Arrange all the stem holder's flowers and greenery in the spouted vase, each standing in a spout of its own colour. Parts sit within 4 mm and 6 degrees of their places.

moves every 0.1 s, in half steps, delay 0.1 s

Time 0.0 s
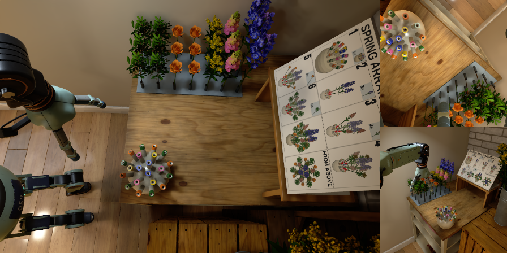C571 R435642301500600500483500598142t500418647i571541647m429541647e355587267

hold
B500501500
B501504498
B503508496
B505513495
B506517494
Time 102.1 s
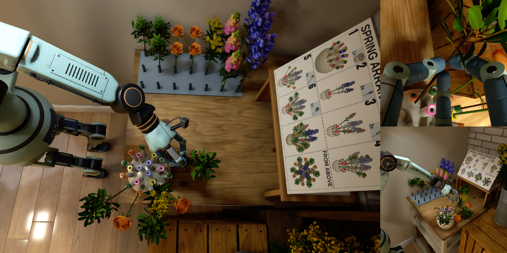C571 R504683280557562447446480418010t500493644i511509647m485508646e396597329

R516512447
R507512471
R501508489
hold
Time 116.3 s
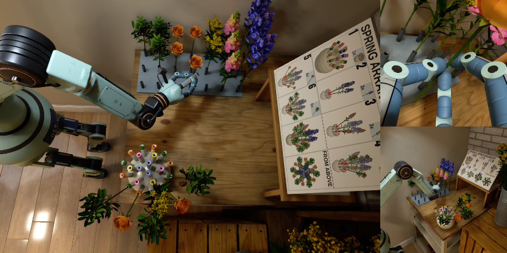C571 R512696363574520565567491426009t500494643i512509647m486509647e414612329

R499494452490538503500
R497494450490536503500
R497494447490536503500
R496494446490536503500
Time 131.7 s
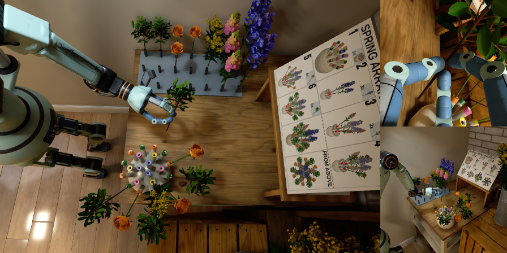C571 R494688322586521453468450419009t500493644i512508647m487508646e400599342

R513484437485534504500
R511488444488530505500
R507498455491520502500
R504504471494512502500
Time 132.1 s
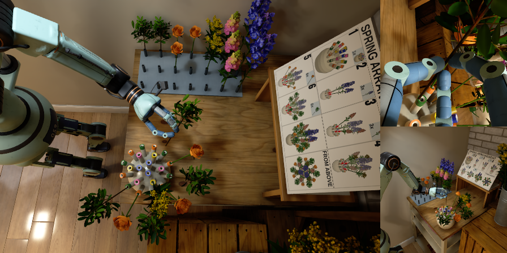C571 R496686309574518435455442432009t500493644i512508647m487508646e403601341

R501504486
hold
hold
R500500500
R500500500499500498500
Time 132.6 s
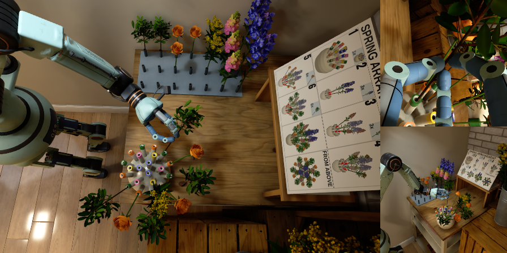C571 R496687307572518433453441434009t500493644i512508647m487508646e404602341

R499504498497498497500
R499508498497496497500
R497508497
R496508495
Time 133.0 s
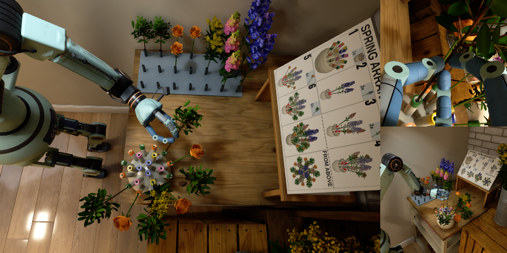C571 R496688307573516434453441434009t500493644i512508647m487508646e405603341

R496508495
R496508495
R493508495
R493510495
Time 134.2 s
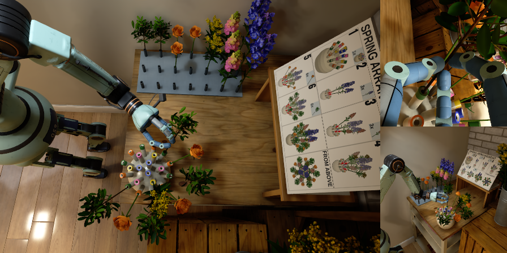C571 R492694304573516434453441434009t500493644i512508647m487508646e408606340

R496508495
R495508497
R495510497
R495510494
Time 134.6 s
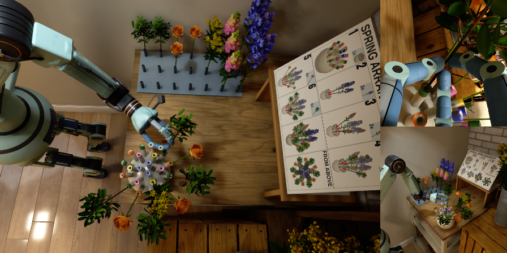C571 R491696303573516434453441434009t500493644i512508647m487508646e409607340

R495508494
R496508495
R496508495
R495508497
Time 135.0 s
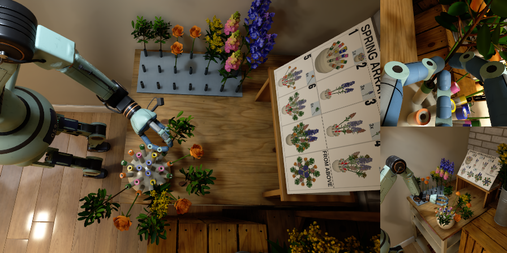C571 R490697302573516434453441434009t500493644i512508647m487508646e410607339

R495508497
R500500500
hold
hold
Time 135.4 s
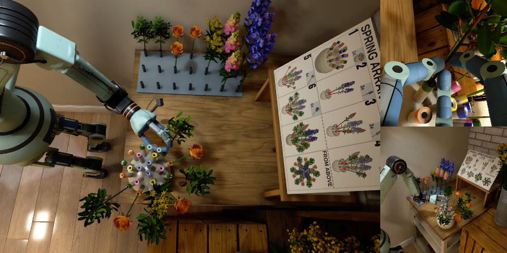C571 R490698302573516434453441434009t500493644i513508647m487508646e410608339

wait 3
Rt500506497i499499499m500500501
R499498498t500502499m500500501
Rt500499500i501500500m499500500
Rt500496500i503500500m498500499
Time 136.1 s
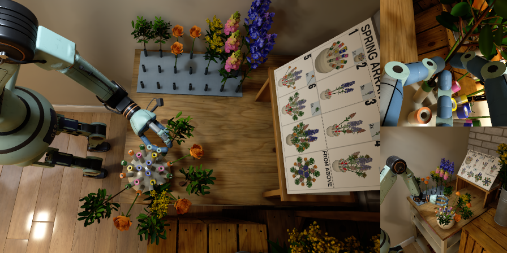C571 R490697301573516434453441434011t500493645i513509648m487509647e410607339

hold
hold
Rm500499500
Rm502499500
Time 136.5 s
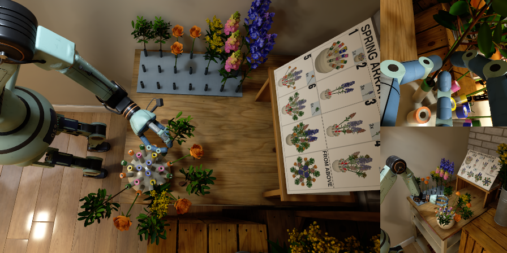C571 R490697301573516434453441434015t500489644i516509648m485509646e410607339

hold
R494498508
R484496516t500498501
R481496524500498500500t500497501m499500500
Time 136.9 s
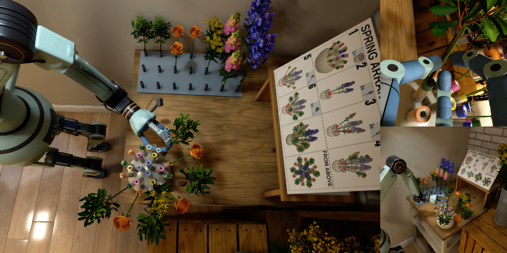C571 R489697303573516434453441434014t500489644i516509648m487508646e409607340

R482498531502496499500t500496501i499499499
R492504543506490498500t500496501
R504514554512482495500
R521520566515474493500
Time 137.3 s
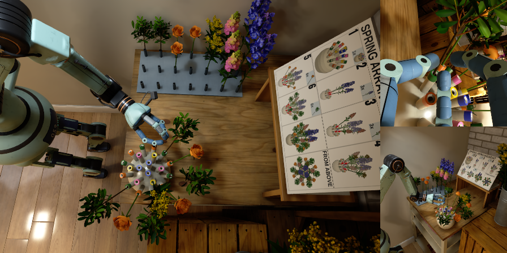C571 R486697311577517439457444430017t500484646i515509647m486508646e408606343

R537524568518470493500t500499501
R548524567519468495500
R555524566520468493500
R561524564522468495500
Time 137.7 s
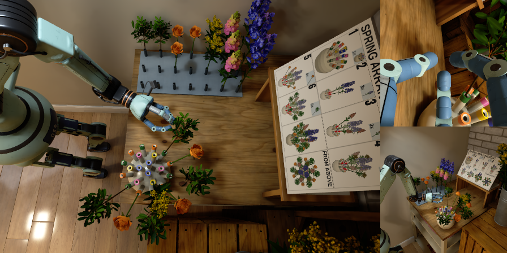C571 R495702326589519459471456415018t500483647i515508647m486508646e411609344

R567526564523466496500
R568524563524468498500
R568522563524468498500
R566522562523468496500
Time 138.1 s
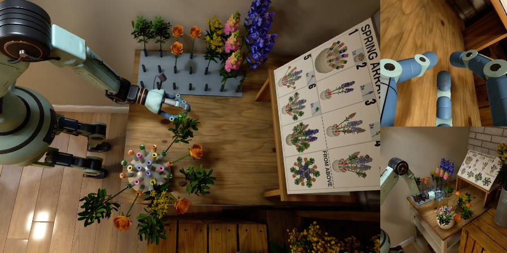C571 R509708341596522484490472404018t500483647i515508647m486508646e417615344

R567522564523468496500
R564520564523468496500
R561520561522468495500
R556518555520468493500
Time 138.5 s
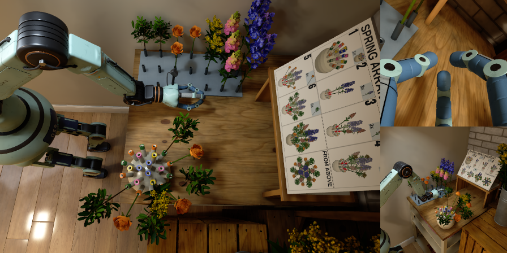C571 R523713356598519510512489401018t500483647i515508647m486508646e424624343

R553516547519472495500
R542512535513480497500
R532508523506488498500
R516504510503494497500
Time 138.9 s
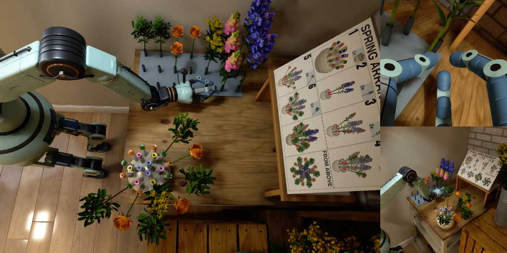C571 R533716366595514528528500404018t500483647i515508647m486508646e429633342

R505500503
hold
hold
R506500500501500502500
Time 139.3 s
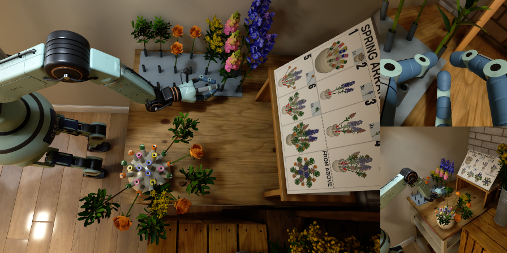C571 R535716367595513530530500405018t500483647i515508647m486508646e430634342

R514502504
R522502508501498502500
R530502511
R536502512503500500500
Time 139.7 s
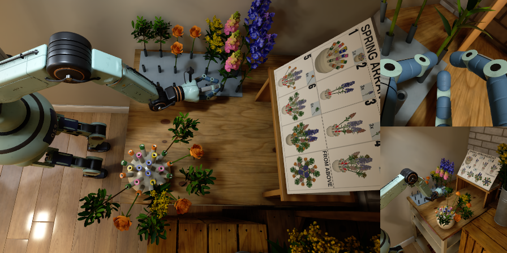C571 R540716368594514531531502405018t500483647i515508647m486508646e431636343

R533504511504500502500
R525504508
R515500506
R507502502
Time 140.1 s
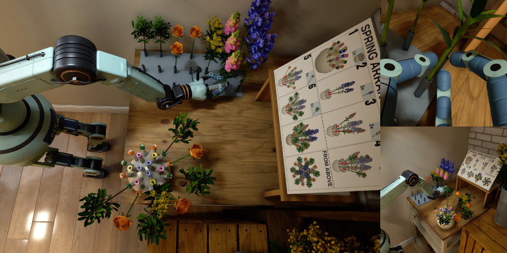C571 R545717370594514531531504405018t500483647i515508647m486508646e432640344

R503500500
hold
hold
R497500503
R495498504
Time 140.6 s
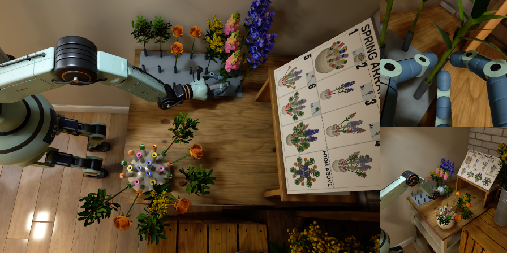C571 R545717371594514531531504405018t500483647i515508647m486508646e432640344

hold
hold
hold
Rt500509498i497498500m501499501
Rt500510496
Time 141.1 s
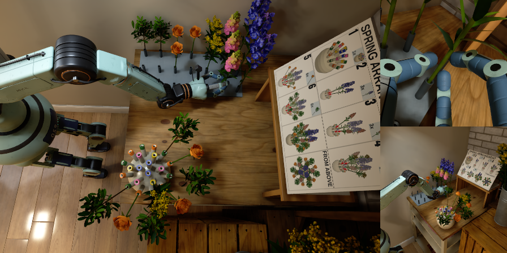C571 R545716371594514531531504405016t500485646i514508647m486508646e432640344

Rt500510496
Rt500511494i498499500
Rt500511494i497497499m501499499
Rt500511493i496496498
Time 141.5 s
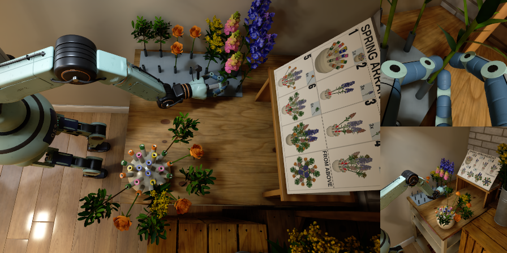C571 R545716371594514531531504405011t500491644i512509647m487509647e432640344

R502500499t500510494i496494497m500497498
Ri496492496m500496498
Ri497491497m501495499
hold
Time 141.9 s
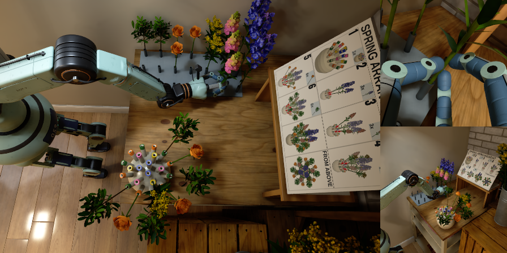C571 R545716371594514531531504405010t500492644i511508647m486509646e432640344

hold
R500500500
R500498500
R501488502
R500474500
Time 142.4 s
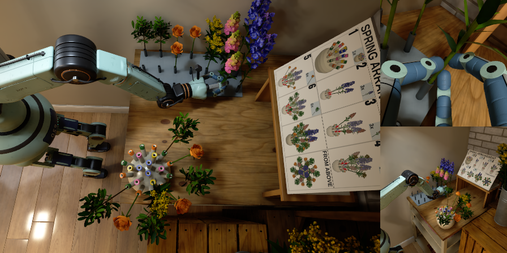C571 R545716371594514531531504405010t500492644i512508647m486508647e432639344

R500460500
R500452500
R499454498
R496454495500502500500
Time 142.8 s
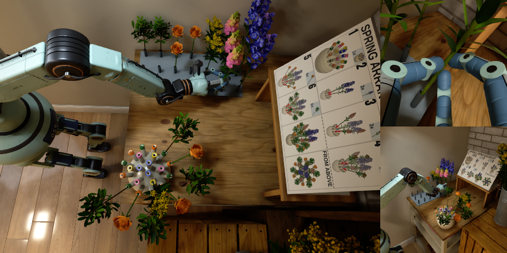C571 R545706371594514531531504405010t500492644i512508647m486509647e429632344

R486454483497506500500
R471452469497510500500m500498499
R463442450497514500500m500497499
R463434437494518500500m500495499
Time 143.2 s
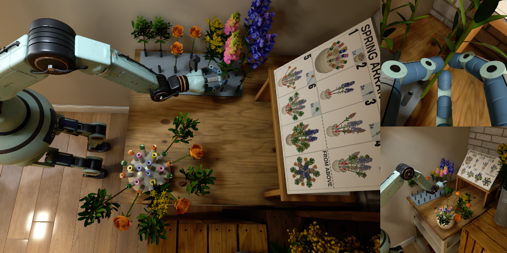C571 R540695364596514524524502403010t500492644i512507647m487510647e422621342

R468430430493520501500m501493499
R474428428494522502500m502492499
R481424427494522502500
R484422428494522502500
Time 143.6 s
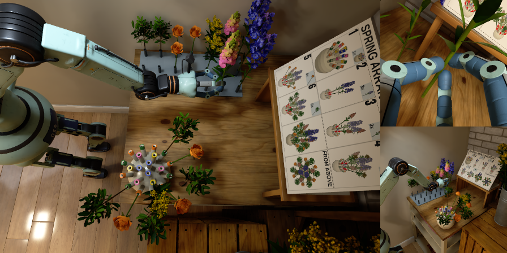C571 R534679348598516508509497400010t500492644i512507647m487509647e411608338

R484424425493520504500
R481426425494520505500
R478430424495520507500
R470436421495520507500
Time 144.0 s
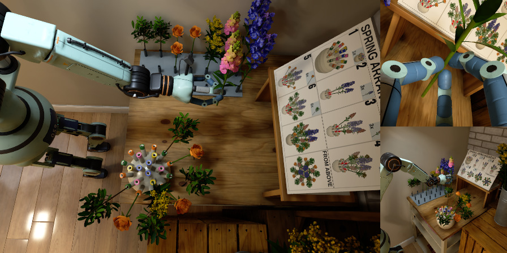C571 R530663331598519493495493400009t500492644i512507647m487509648e399598335

R462448417495518507500
R456462417496518508500
R450478419495518509500
R446494420496518511500
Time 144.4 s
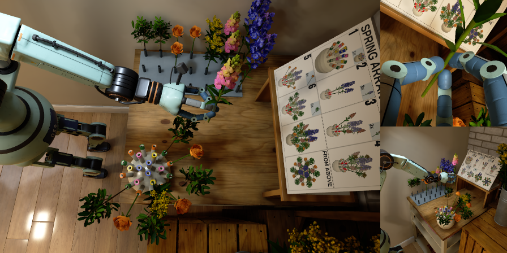C571 R520655313595524480482489402009t500492644i512507647m487509648e388592333

R445506426496518511500
R448518434498516510500
R449530439499516511500
R447542440500518513500
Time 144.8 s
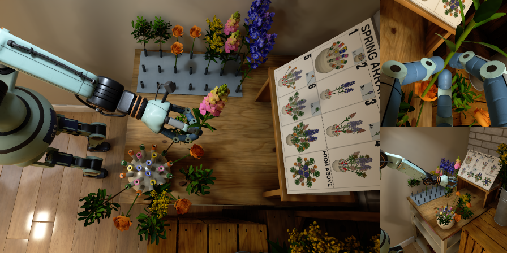C571 R508658297590531469472485405009t500492644i512507647m487509648e382589332

R444552443502518512500
R442562444502518512500
R447566453502518512500
R457562461503516510500
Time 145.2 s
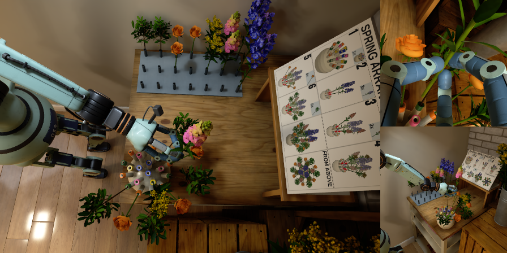C571 R496671285582539458461484409009t500492644i512507647m487509648e382589330

R471546475504510507500
R484532484501506504500
R495516494
hold
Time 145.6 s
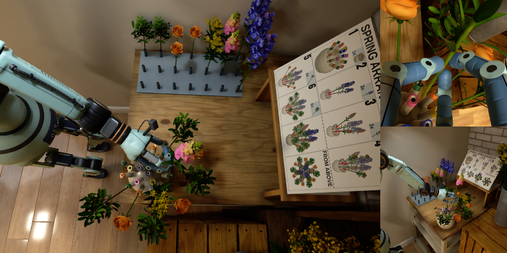C571 R492679281578542454457483411009t500492644i512507647m487509648e385590329

hold
hold
R498502501502500499500
R498504504504502499500
R498506504509504498500
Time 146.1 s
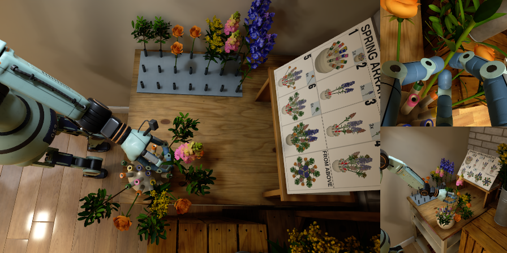C571 R492679282578542454457484411009t500492644i512507647m487509648e385590329

R500506506509502498500
R498508504506502498500
R497510500
R497510500
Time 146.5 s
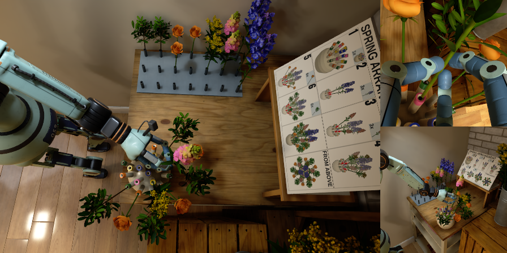C571 R491681283578544455455489411009t500492644i512507647m487509648e385591329

R497510500
R496510501
R496510501
R497510500
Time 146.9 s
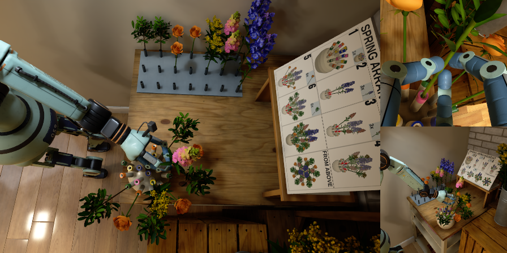C571 R491683283578544455455489411010t500492644i512507647m487509648e386591329

R497510500
R496510498
R494510500
R496510501
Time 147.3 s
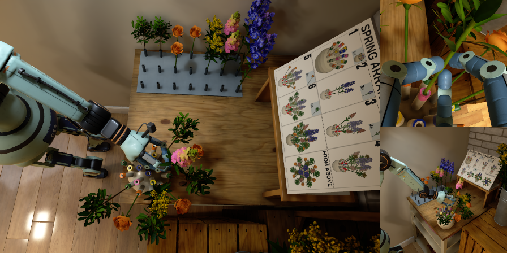C571 R490685282578544455455489411010t500492644i512507647m487509648e387592328

R497510500
R497510500
R497510500
R497510500
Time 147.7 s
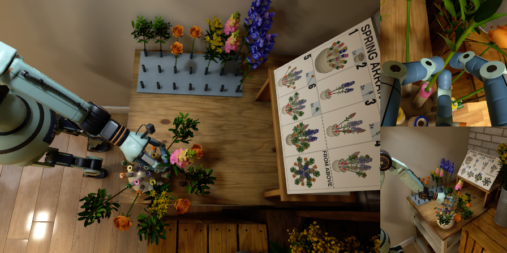C571 R489687282578544455455490411010t500492644i512507647m487509648e388592328

R496510501
R496510501
R497510500
R497510500
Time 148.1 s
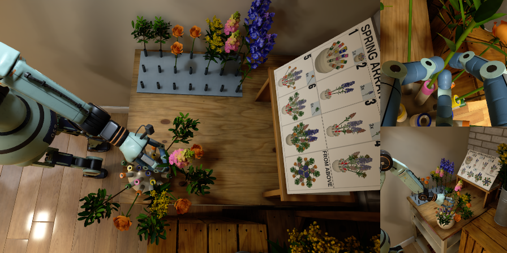C571 R488690283578544455455489411010t500492644i512507647m487509648e390593327

R497510500
R496510501
R494510500
R497510500
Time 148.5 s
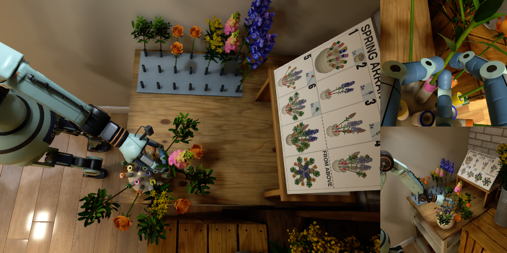C571 R487692283578544455455489411010t500492644i512507647m487509647e391593327

R500500500
hold
hold
hold
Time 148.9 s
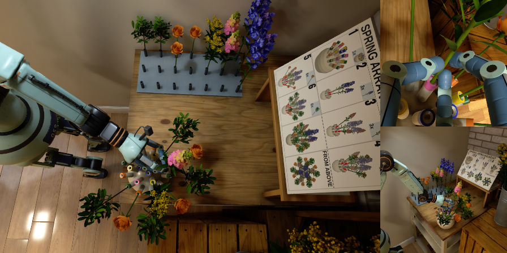C571 R487692283578544455455489411009t500492644i513507647m488509647e390593327

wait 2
Rt500508495i496494497m499499499
R500500497t500503498i499497499
Rt500499500i501500500m499500500
Rt500497500i503501500m498501500
hold
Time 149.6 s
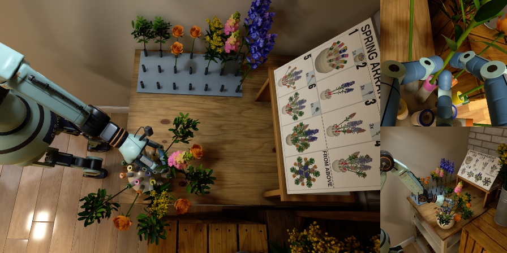C571 R487692282578544455455489411012t500490644i513508647m487510647e391593327

hold
hold
Rm497501501
hold
